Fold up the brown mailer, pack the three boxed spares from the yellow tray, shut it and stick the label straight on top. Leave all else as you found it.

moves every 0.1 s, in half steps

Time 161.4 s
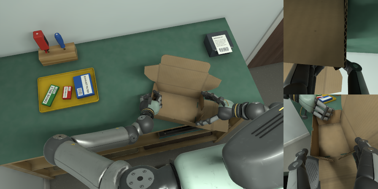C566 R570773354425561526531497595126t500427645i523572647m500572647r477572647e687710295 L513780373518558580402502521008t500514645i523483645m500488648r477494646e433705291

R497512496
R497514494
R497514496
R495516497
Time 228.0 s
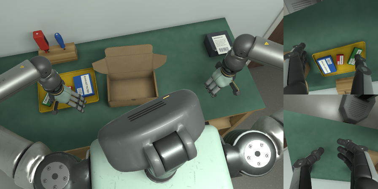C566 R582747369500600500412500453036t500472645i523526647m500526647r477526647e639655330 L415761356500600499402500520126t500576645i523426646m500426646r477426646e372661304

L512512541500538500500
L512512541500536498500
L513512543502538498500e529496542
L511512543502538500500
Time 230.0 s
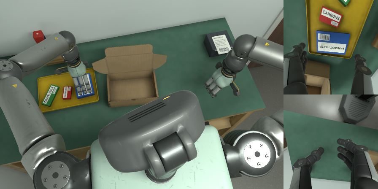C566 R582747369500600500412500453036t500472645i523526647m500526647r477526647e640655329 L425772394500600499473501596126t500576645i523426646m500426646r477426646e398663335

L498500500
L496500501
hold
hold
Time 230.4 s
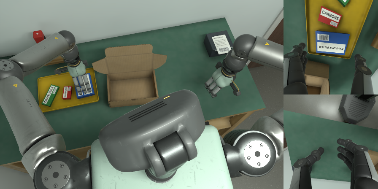C566 R582747369500600500412500453036t500472645i523526647m500526647r477526647e640655329 L424773394500600499473501596126t500576645i523426646m500426646r477426646e398663336

hold
L494522499
L488546502500502500500
L486554502
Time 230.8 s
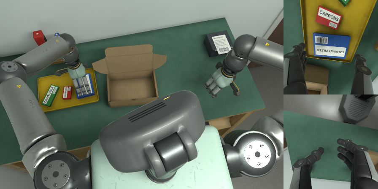C566 R582747369500600500412500453036t500472645i523526647m500526647r477526647e640655329 L423779395500600498473502596126t500576645i523426646m500426646r477426646e399666336

L488550502500502500500e520530511
L492530499e516518510
L498508498e509506505
hold
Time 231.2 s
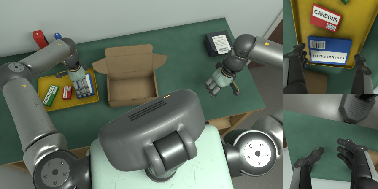C566 R582747369500600500412500453036t500472645i523526647m500526647r477526647e639655329 L421785395500600498474502597126t500576645i523426646m500426646r477426646e401670338

hold
L501506494
L501516494
L501522494
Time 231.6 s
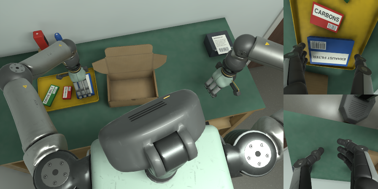C566 R582747369500600500412500453036t500472645i523526647m500526647r477526647e639655329 L422787395500600498474502597126t500576645i523426646m500426646r477426646e402671338

L501522496
L499522496
L498520498
L498512498
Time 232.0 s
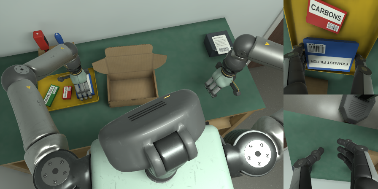C566 R582747369500600500412500453036t500472645i523526647m500526647r477526647e639655329 L422792395500600498474502597126t500576645i523426646m500426646r477426646e403675338

hold
L499500496
hold
Lt500499500
L500498498
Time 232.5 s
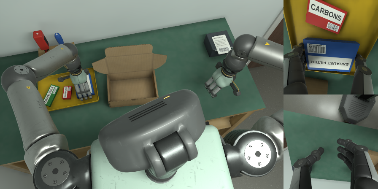C566 R582747369500600500412500453036t500472645i523526647m500526647r477526647e639655329 L422792394500600499474501597126t500576645i523426646m500426646r477426646e403675338

L500496498t500497500i500502500m500503500r500503500
Lt500494500i500506500m500506500r500506500
Lt500494500m500506500
Lt500495500i500505500m500506500r500505500
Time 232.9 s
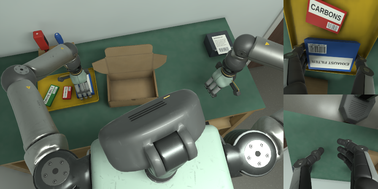C566 R582747369500600500412500453036t500472645i523526647m500526647r477526647e639655329 L422792394500600499474501597123t500572644i523431647m500431646r477431646e403675338

Lt500499500i500501500m500501500r500501500
Lt500495502i500502501m500503501r500502501
Lt500490504i500503502m500504502r500504502
Lt500488504i500505502m500506502r500506502
hold
Lt500489503i500506501m500507502r500507501
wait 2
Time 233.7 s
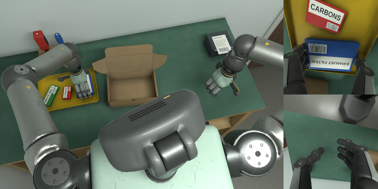C566 R582747369500600500412500453036t500472645i523526647m500526647r477526647e639655329 L422792394500600499474501597120t500571645i523433647m500433647r477433647e403675338

L500454498
L500410498
L500396498500498500500
L501406494500496500500
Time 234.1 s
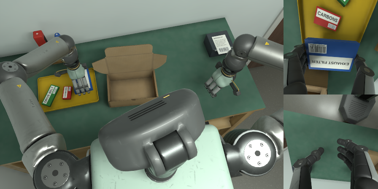C566 R582747369500600500412500453036t500472645i523526647m500526647r477526647e639655329 L422780395500600499474501597120t500570645i523433647m500433647r477433646e398666336

L501426492500490500500
L503442491500482500500e489468492
L504466485498474500500e493480495
L504480483498468500500
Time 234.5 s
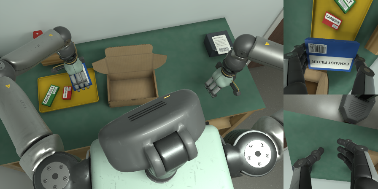C566 R582747369500600500412500453036t500472645i523526647m500526647r477526647e639655329 L422764392500600499461501592120t500570645i523433647m500433647r477433646e395658333

L505492481500466500500
L505494481500466500500
L503496477500464500500
L505496479500464498500
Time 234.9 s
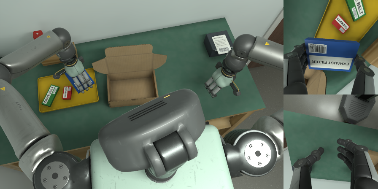C566 R582747369500600500412500453036t500472645i523526647m500526647r477526647e639655329 L424763389500600499438500579120t500570645i523433647m500433647r477433646e392659330

L505496479500464500500
L505494481500466500500
L505494479498464500500
L505494479500464500500
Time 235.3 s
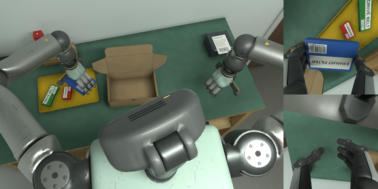C566 R582747369500600500412500453036t500472645i523526647m500526647r477526647e639655329 L425763385500600499419501559120t500570645i523433647m500433647r477433646e389661328

L505496479500464500500
L505496481500466500500
L505496481500466500500
Re495500505 L505494479500464500500e495498495
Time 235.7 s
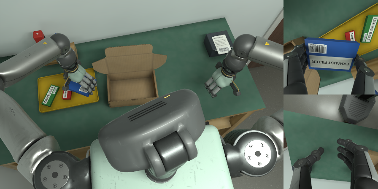C566 R582747369500600500412500453036t500472645i523526647m500526647r477526647e639655329 L426762381500600500406500535120t500570645i523433647m500433647r477433646e386662325

L505494479500464500500
L505494481500464500500
L507496481498466500500
L513496482498468500500
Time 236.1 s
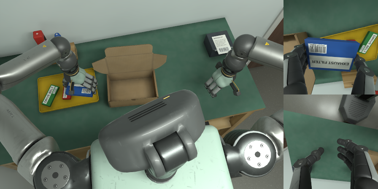C566 R582747369500600500412500453036t500472645i523526647m500526647r477526647e639655329 L427761377500600500400500508120t500570645i523433647m500433647r477433646e385662323

L526498488500472500500
L542500496500478500500
L561500505500486500500
L579502512500492500500
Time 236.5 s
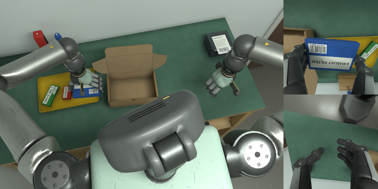C566 R582747369500600500412500453036t500472645i523526647m500526647r477526647e639655329 L436762376500600500400500491120t500570645i523433647m500433647r477433646e388664327

L592504518500496498500e561504555
L598504519
L600504519
L602506519e583504552
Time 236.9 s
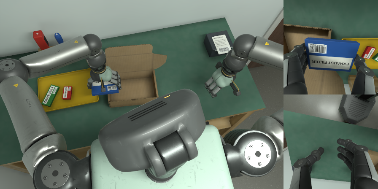C566 R582747369500600500412500453036t500472645i523526647m500526647r477526647e639654329 L458763381500600500401500489120t500570645i523433647m500433647r477433646e403665339

L600504519e588490547
L600502521502500498500e587498541
L600504521e588508535
L592506518e587510529
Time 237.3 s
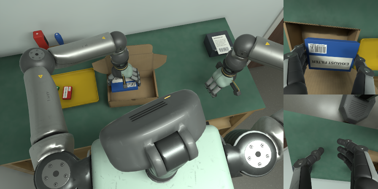C566 R582747369500600500412500453036t500472645i523526647m500526647r477526647e639655329 L480764386501600500401501489120t500570645i523433647m500433647r477433646e422665348

L556504510
L516498502
hold
hold
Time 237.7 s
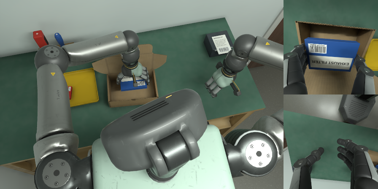C566 R582747369500600500412500453036t500472645i523526647m500526647r477526647e639654330 L487765388501600500401501489120t500570645i523433647m500433647r477433646e429666350

hold
hold
L496532499
L490566502
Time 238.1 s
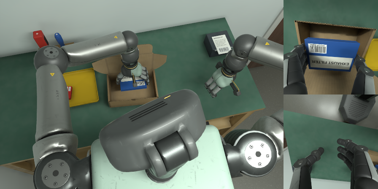C566 R582747369500600500412500453036t500472645i523526647m500526647r477526647e639654329 L487767388501600501401501489120t500570645i523433647m500433647r477433646e429667350

L486580500
L486574502
L490562500
L494550499t500490502r500507502
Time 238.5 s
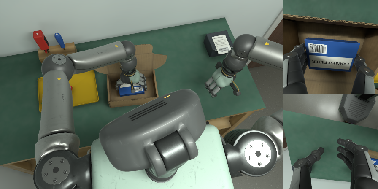C566 R582747369500600500412500453036t500472645i523526647m500526647r477526647e639654329 L485784389501600500401501489120t500570645i523433647m500433647r477433646e431678350

L497536496
L499528496t500493502i500504501m500505501r500505502
L500514498t500498501i500501500m500502500r500502500
Lt500500501i500499500m500499500r500499500
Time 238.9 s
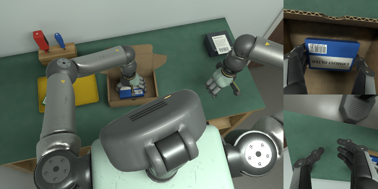C566 R582747369500600500412500453036t500472645i523526647m500526647r477526647e639654329 L485791389501600500401501489121t500571645i523432647m500433646r477433647e433682349

Lt500500501
Lt500500501i500499500m500499500r500499500
Li500499500m500499500r500499500
Lt500502500i500497500m500497500r500497500
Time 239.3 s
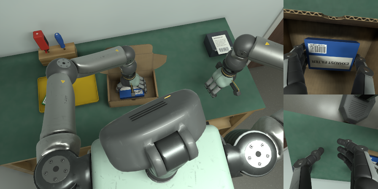C566 R582747369500600500412500453036t500472645i523526647m500526647r477526647e639654329 L485791389501600500401501489125t500573645i523430646m500431646r477431646e433682349

Lt500503500i500496500m500495500r500495500
Lm500497500r500497500
Lt500501500r500498500
hold
hold
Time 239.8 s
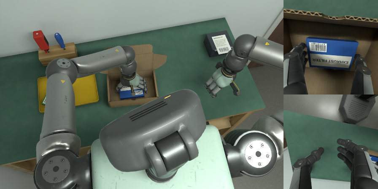C566 R582747369500600500412500453036t500472645i523526647m500526647r477526647e639654329 L485790389501600501401501489126t500576645i523426646m500426646r477425646e433682349

L498454498e497468507
L498410498
L493396497
L483406493t500498500i500502500m500503500r500503500
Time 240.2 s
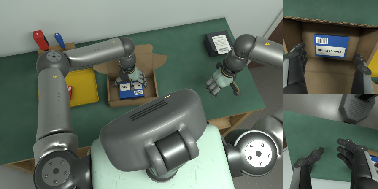C566 R582747369500600500412500453036t500472645i523526647m500526647r477526647e639654330 L484773388501600501401501489126t500576645i523426646m500426646r477426646e428672350

L468422491t500494500i500506500m500506500r500507500
L450442488t500492500i500509500m500509500r500509500
L427468483t500490500i500510500m500510500r500510500
Re498500502 L408482480t500490500i500510500m500510500r500510500e431480470
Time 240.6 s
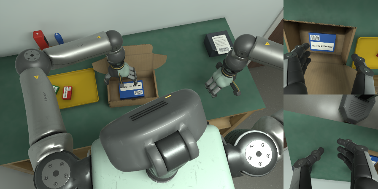C566 R582747369500600500412500453036t500472645i523526647m500526647r477526647e639654330 L471763386501600501401501489110t500566645i523438647m500438646r477437646e416664346

L399492475t500491500i500510500m500511500r500510500e426480465
Re497504505 L395494474500500502500t500493499i500511500m500511500r500511500e425488457
L399498475t500494499i500511500m500511500r500511500e431494456
L395498474t500493499i500511500m500511500r500511500
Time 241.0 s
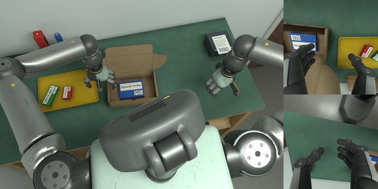C566 R582747369500600500412500453036t500472645i523526647m500526647r477526647e639655329 L449762380501600501401501489088t500557645i523451647m500451646r477450646e399662336

L397494477t500492500i500511500m500511500r500511500
L395498478498502502500t500491500i500511500m500512500r500512500
L394498484500506502500t500491500i500505500m500505500r500505500
L394498492500510500500t500490500i500505500m500505500r500505500e459492454
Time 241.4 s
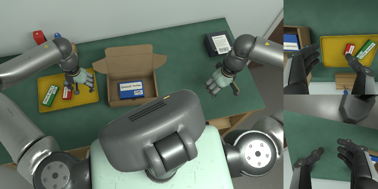C566 R582747369500600500412500453036t500472645i523526647m500526647r477526647e639655329 L426762376500600500400500492069t500548645i523461647m500462646r477461646e385660324

L397500502500516500500t500490500r500503500e472490466
L398500510500520500500t500495500i500501500m500501500r500500501
L397500516500522500500i500504500m500503500r500504500
L399502517502524498500t500499500i500501500m500501500r500501500
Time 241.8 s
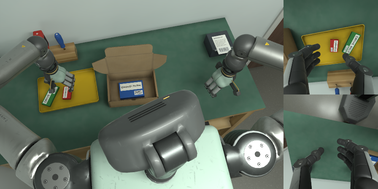C566 R582747369500600500412500453036t500472645i523526647m500526647r477526647e639655329 L403762379501600500400501508060t500542645i523464647m500464646r477464647e380659317

L401510517502526498500t500496500i500501500
L405524515500524500500t500497500i500501500m500501500r500501500
L417546513500520500500t500493500i500504500m500503500r500504500e514516522
L431560511502516500500t500498500i500500499m500499500r500501500e518524524
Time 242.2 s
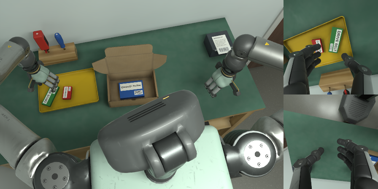C566 R582747369500600500412500453036t500472645i523526647m500526647r477526647e639655329 L384769383503600499403503524054t500538645i523466647m500466646r477466647e380661317

L462538506502510502500t500499500i500499500m500499500r500499500e511522517
L488512500
hold
hold
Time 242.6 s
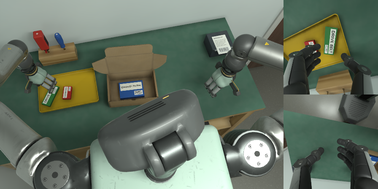C566 R582747369500600500412500453036t500472645i523526647m500526647r477526647e639655329 L380773384503600499404503527055t500538645i523465647m500465646r477465647e381664318

L502498498500500500500
hold
L501514494t500503500i500497500m500496500r500497500
L502540486500502500500
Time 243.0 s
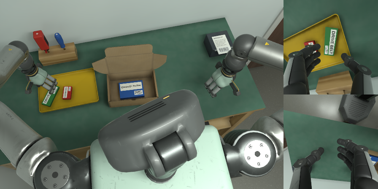C566 R582747369500600500412500453036t500472645i523526647m500526647r477526647e639655329 L381775383503600499404503527058t500539645i523463647m500463646r477463647e381664319

L501556480500504500500m500497500
L501556482500504500500
L502546490i500499500r500499500
L503536493502502500500
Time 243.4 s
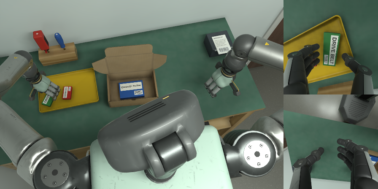C566 R582747369500600500412500453036t500472645i523526647m500526647r477526647e639655329 L381787380503600499405503530061t500540645i523462647m500461646r477462647e382671319

L501530496
L500528498
L500522498
L500508498500500502500
